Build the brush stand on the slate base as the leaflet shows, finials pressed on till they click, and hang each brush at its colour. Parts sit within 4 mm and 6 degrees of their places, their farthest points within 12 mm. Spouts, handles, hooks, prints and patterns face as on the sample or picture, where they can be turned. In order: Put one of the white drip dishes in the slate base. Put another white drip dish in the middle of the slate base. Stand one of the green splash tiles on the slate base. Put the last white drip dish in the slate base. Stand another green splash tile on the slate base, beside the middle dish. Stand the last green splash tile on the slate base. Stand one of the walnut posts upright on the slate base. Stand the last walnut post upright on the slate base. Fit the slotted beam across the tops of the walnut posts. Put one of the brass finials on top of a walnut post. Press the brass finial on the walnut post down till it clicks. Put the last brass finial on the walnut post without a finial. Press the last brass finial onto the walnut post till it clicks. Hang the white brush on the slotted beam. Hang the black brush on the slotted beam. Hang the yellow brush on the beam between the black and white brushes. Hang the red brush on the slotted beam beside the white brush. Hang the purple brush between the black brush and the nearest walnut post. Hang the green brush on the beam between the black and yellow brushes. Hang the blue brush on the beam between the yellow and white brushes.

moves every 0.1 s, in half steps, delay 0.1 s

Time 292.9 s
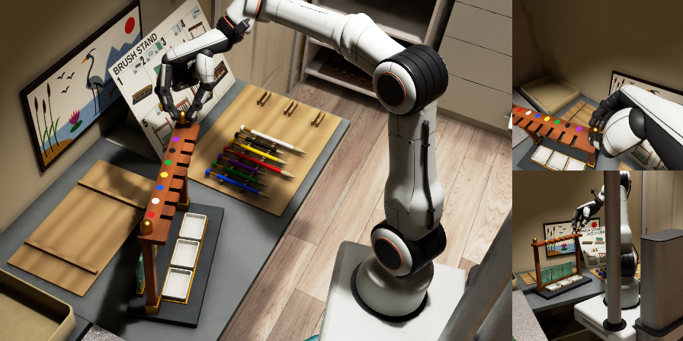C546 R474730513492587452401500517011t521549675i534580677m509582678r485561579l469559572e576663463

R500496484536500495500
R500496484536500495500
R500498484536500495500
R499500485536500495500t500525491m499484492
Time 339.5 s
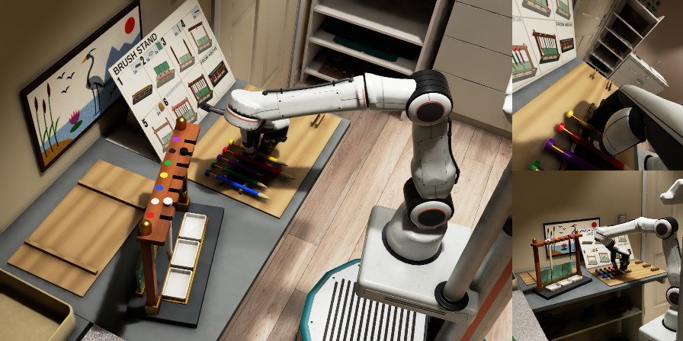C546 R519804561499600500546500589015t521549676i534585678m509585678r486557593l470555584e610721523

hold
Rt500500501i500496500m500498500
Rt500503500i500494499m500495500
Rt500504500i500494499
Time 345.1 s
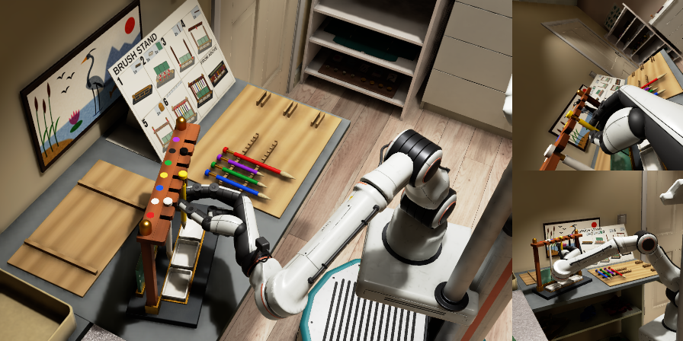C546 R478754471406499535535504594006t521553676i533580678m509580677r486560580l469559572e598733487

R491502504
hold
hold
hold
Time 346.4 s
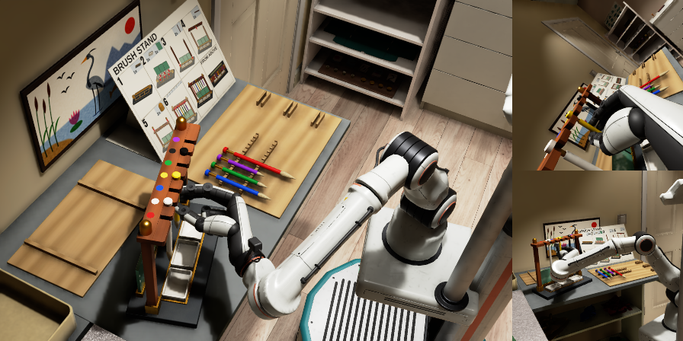C546 R476756471406499535535504594012t521550676i533583678m509584678r486560580l469559572e597734486

R519496498r500498508l501497507
R533496500499500498500l501499504
R543502517494498492500r500500504l502497505
R547508536487498485500r500500503l501498504
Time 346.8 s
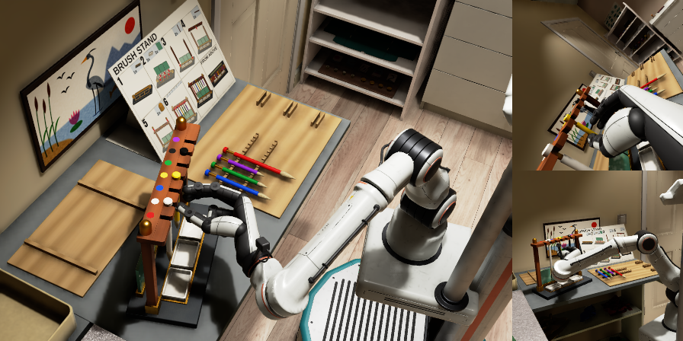C546 R480756471406501535535504594019t521546676i533587678m509587678r486557588l469557578e599733487

R542510554483496477500r500500503l501498504
R533514566480494470500r500500503
R525516572479494468500r500500503l500500502
R525516572477494468500r500500503l500501502
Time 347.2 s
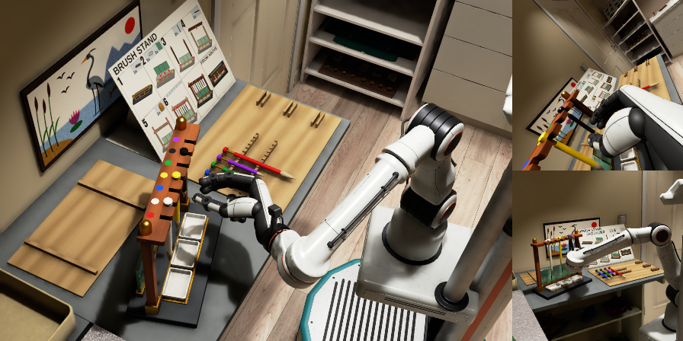C546 R488760483407522529532510594019t521546676i533587678m509587678r486557591l470554583e610724499

R526516570479494470500
R525516574479494470500
R525516574479494468500
R525516572479494468500
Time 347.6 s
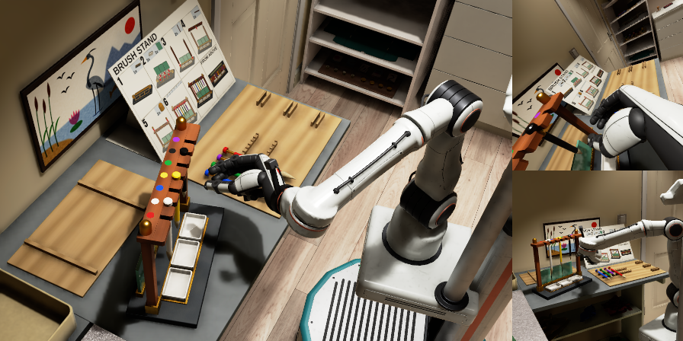C546 R494766498413545519530519594019t521546676i533587678m509587678r486557594l470555584e622719513

R524516572479494468500
R521516573479494470500
R523518576479494470500
R525520574479494468500
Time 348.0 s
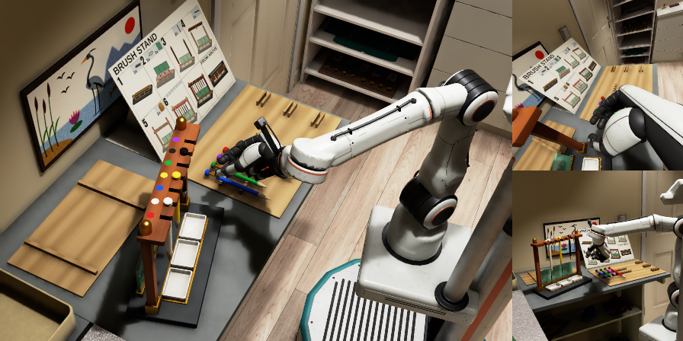C546 R499771513425566505530527591019t521546676i533587678m509587678r486557594l470555584e632718521

R524520572479494468500
R521518573479494470500
R521518575480494470500
R521520573480494470500
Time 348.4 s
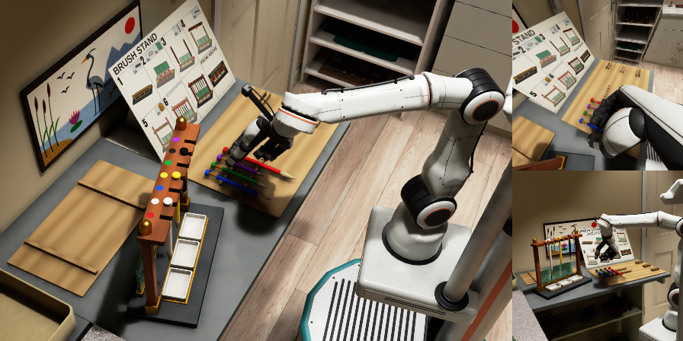C546 R505776528442581489532536588019t521546676i533587678m509587678r486557594l470555584e637718522

R520522571480494470500
R519524573480494470500
R519524573480494470500
R518528570482494471500
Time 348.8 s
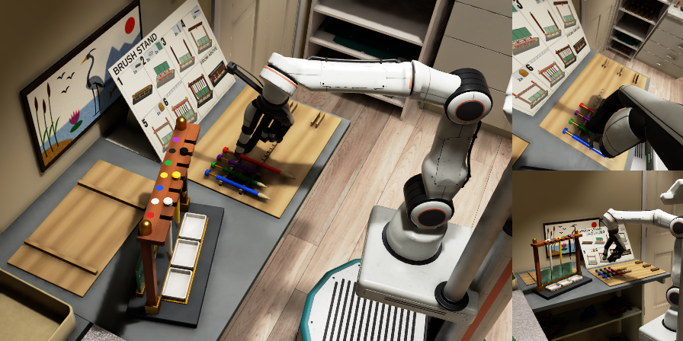C546 R511782543462588472536542583019t521546676i533587678m509587678r486557594l470555584e631718522

R516542560485494476500
R512552544488496481500
R506546524494498490500
R504534509
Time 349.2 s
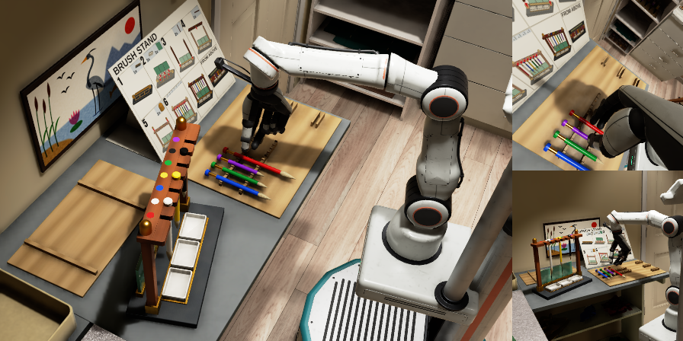C546 R514791554478589460540545580019t521546676i533587678m509587678r486557594l470555584e620719525

R504516501
R502502499
hold
hold
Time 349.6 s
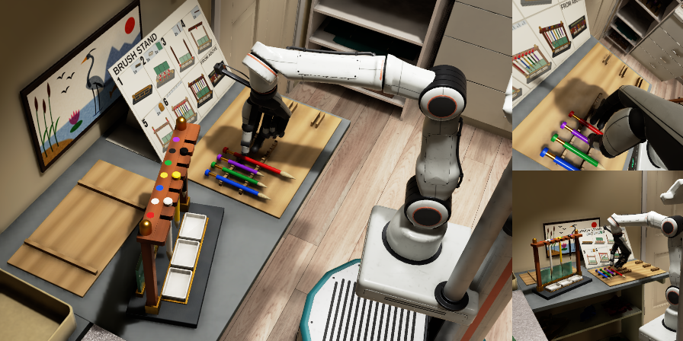C546 R514795554478589461540545580019t521546676i533587678m509587678r486557594l470555584e619719526

hold
hold
hold
R502498499
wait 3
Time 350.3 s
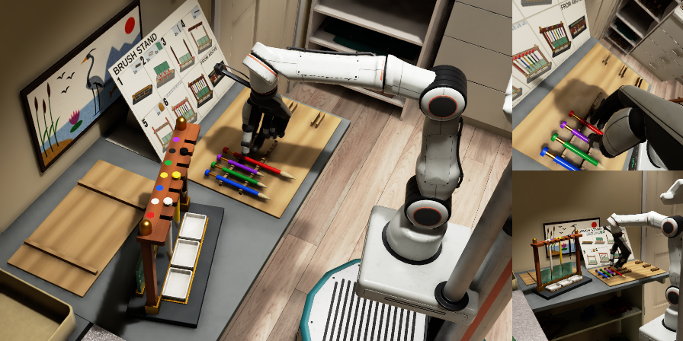C546 R515795554478589461540545580019t521546676i533587678m509587678r486557594l470555584e620719525

R506510501500500498500t501501500i500499500m500499500
R510522502500502498500t501507498i500496499m499497499r500500498l500501498
R508530502t500502500i500499500m500499500r499500500l501500500
R506532501t500507498i500497499m500497499r499500498l501500498
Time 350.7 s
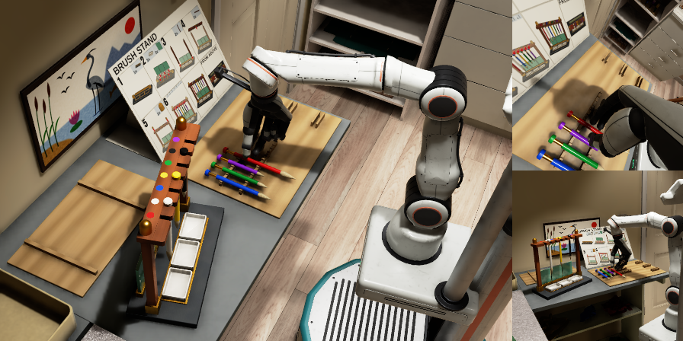C546 R516798554479590461541544580014t522550676i533584678m509586677r486557593l470556583e620719525

R504530501t501510497i499495498m500495498r500500496l501501496
R502522500t500499500i501500500m499500500r500500501l500500501
R502510499t499493502i501503501m500502501
R502504499t499491503i501504502r500500503l500500503
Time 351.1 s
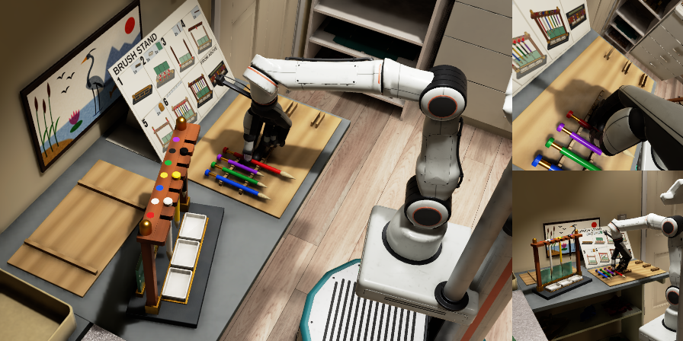C546 R516804555479590461541544580009t522553675i533583677m508583677r486557592l470556583e619719525

Ri500502501l500500501
Rt500499500
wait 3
Rt500502501i500496500m500498501
Rt500504501i500494500m500496501
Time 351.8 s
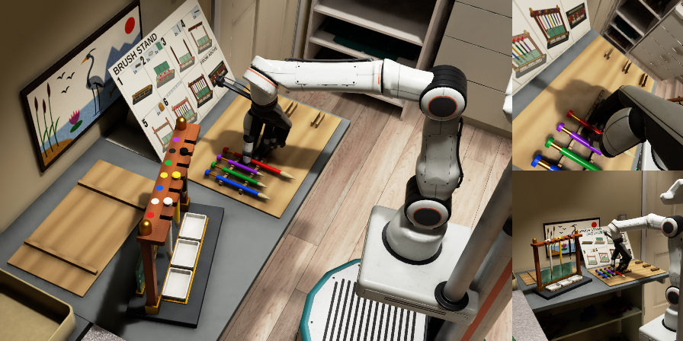C546 R516804554479590461541544580016t521548676i534585678m509585677r486557594l469555584e619719525

Rt500505500i500494500m500495500
Rt500506500i500499500m500494500
Rt500502499i499497499m500498499
Rt501513496i498492497m499494497r500500498l501500498
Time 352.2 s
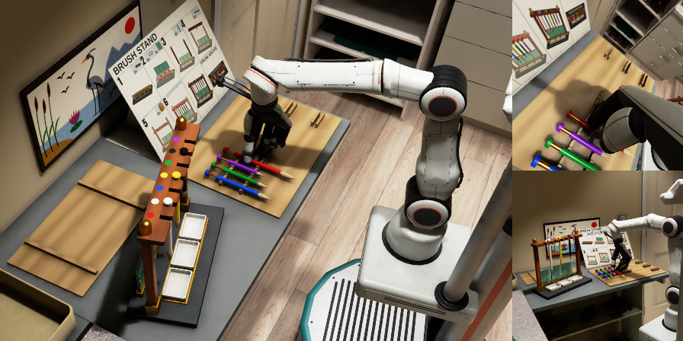C546 R516804554479590461541544580009t521551677i534582679m509581679r486557594l469555584e620719525

Rt503524491i497486495m499489494r500500496l501501496
Rt504532487i497483493m499485492r500500496
R502496500i497484494r500500496l501501496
R502482500i497484494r500500496l501501497
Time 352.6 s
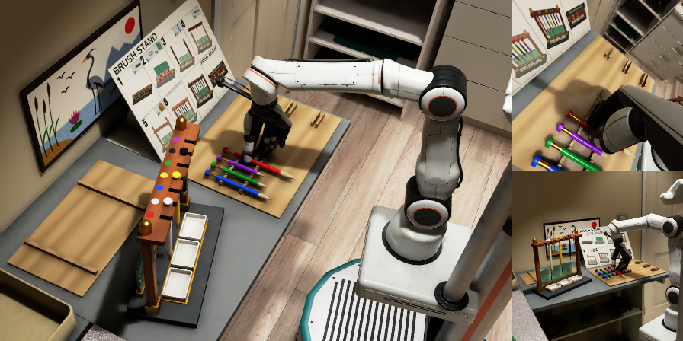C546 R516804554479590461541544580005t521553676i534580678m509580678r486557590l470556581e620719525

R500464498r500500496l501501497
R499442487503502503500r500501496l500501497
R497428470508502508500
R494436439514502518500r500501496l500501497
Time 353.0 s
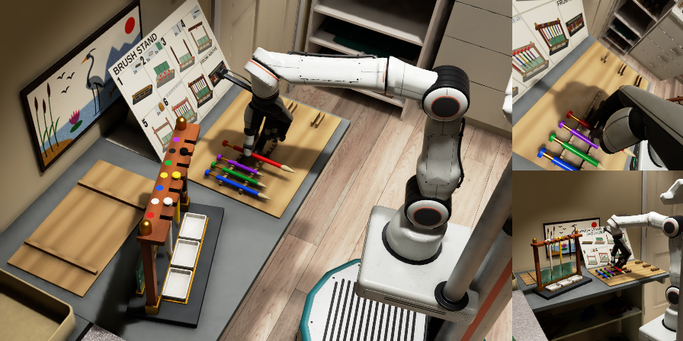C546 R515795552477590463542543580005t521553676i534580678m509580678r486557585l470558576e621719525

R491456411519504525500
R489466401521506530500r499501497l500501497
R488468398523506530500
R488468398523506530500r499502498
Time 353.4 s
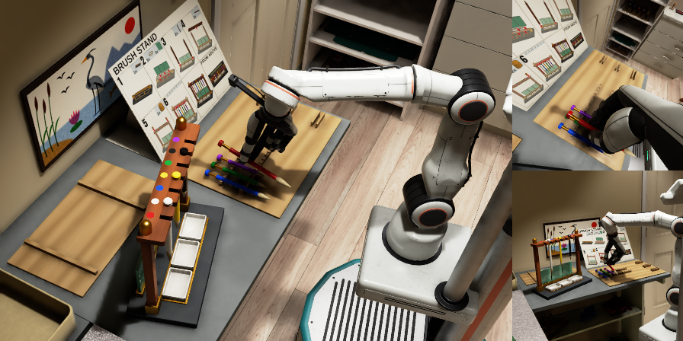C546 R512785534458588479537538585005t521553676i534580678m509580678r486558581l469559573e632718522

R488470400521506530500
R488470400520506530500
R488472400520504530500r500502499
R485472402521504530500
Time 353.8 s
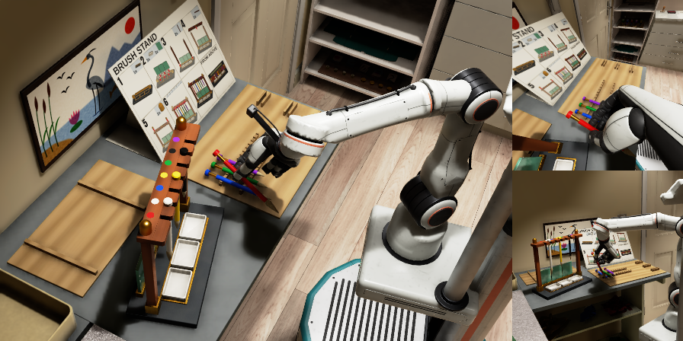C546 R508777513439579497533530590005t521553676i534580678m509580678r486560580l469559572e635718522

R485472404521506530500
R485474402521506530500
R483474401521504530500
R483476403521504530500
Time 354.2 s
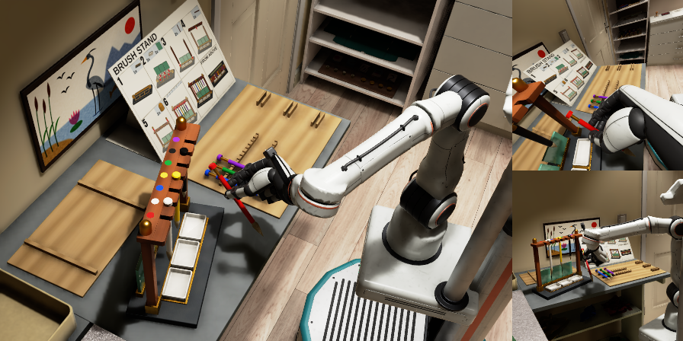C546 R504770491423562513532521593005t521553676i534580678m509580678r486561580l469559572e627718516

R483476403521506530500
R482476405523506532500
R480476405523504532500
R480476405523504530500
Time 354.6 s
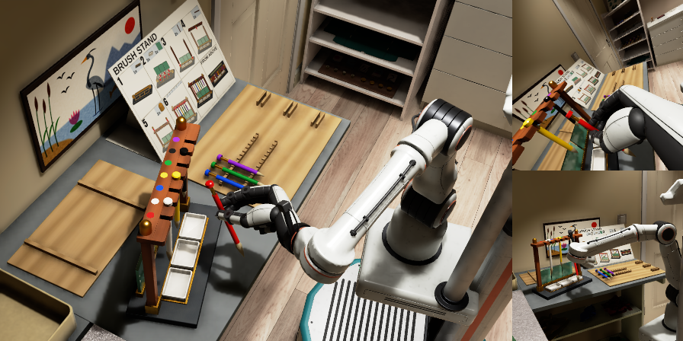C546 R499763470412540525532512594005t521553676i534580678m509580678r486561580l469559572e615723501

R478476404523506530500
R475478407523506530500
R470480412523506530500
R451486439519504525500
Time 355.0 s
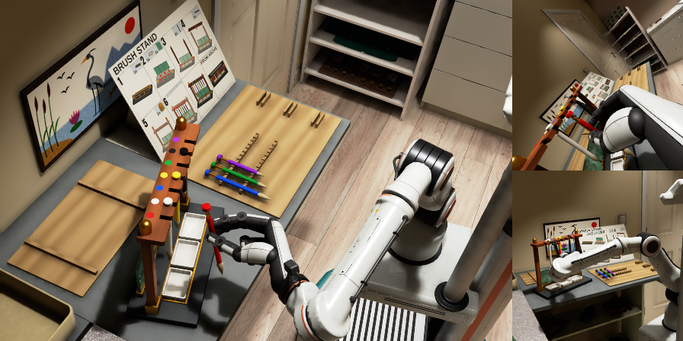C546 R494756449407515534535502594005t521553676i534580678m509580678r486561580l469559572e604734481

R435494470513502515500
R439498497506500508500
R457500508
R477500511
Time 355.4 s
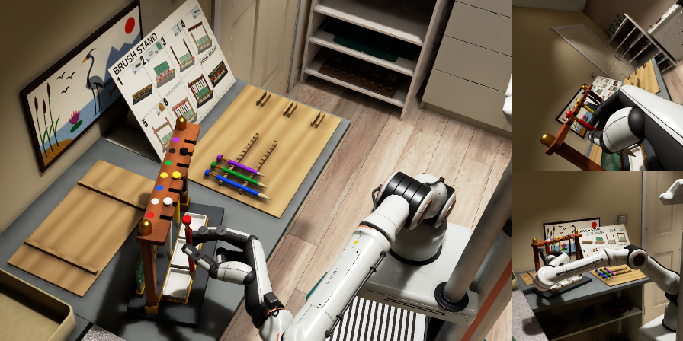C546 R483754442407503537537499593005t521553676i534580678m509580678r486561580l469559572e594747469

hold
hold
R501498504
hold
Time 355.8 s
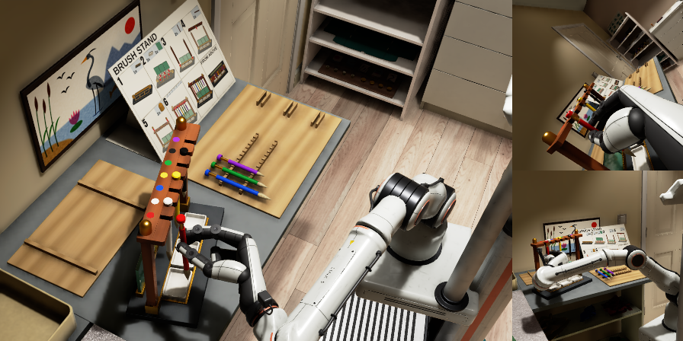C546 R481754443407503536536499593005t521553676i534580678m509580678r486561580l469559572e593748469

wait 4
R501498504
hold
hold
hold
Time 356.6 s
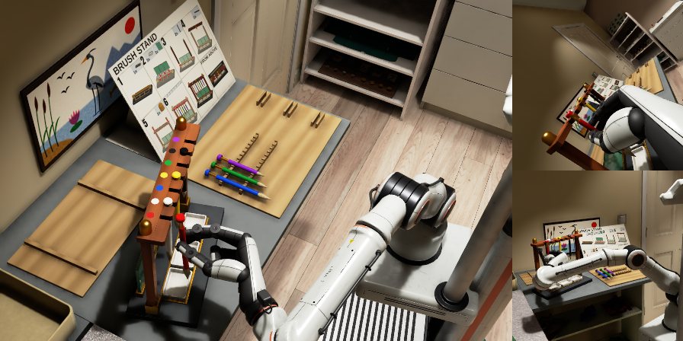C546 R481754443407503536536499593005t521553676i534580678m509580678r486561580l469559572e593748470

R497500505495500503500
R488502505492500506500
R480500507
R473498508
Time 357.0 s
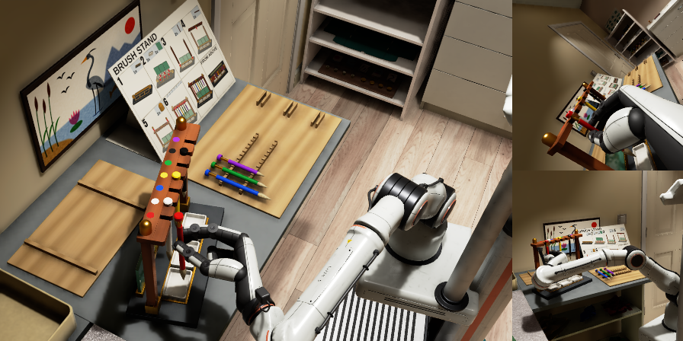C546 R479754443407502536536503593005t521553676i534580678m509580678r486561580l469559572e592748469

R473496508498498500500
R478500505
R487500503
R493502502
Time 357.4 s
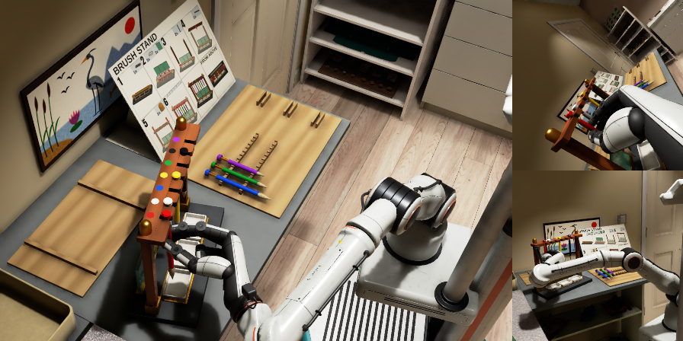C546 R473755445407503536536504593005t521553676i534580678m509580678r486561580l469559572e589751469

R497500503
hold
hold
hold
hold
